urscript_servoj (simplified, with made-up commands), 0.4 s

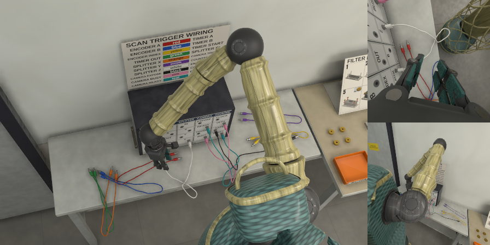R joints 125 19 37 121 -64 -51 35, 560 -85 167, -16 -12 -98, -60 80 0, 34. Torso joints 787. Base. Camera 11 340 1729, 36 -34 -87, -65 -76 3
servoj([2.1818, 0.3283, 0.6371, 2.1093, -1.1197, -0.8816, 0.6102])
rq_move(177)
set_torso([0.787])
set_base([0.000, 0.000, 0.0000])

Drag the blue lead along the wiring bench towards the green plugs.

servoj([2.0192, 0.1848, 0.6532, 1.9918, -1.2037, -0.8870, 0.4658])
set_base([0.000, 0.000, -0.0004])
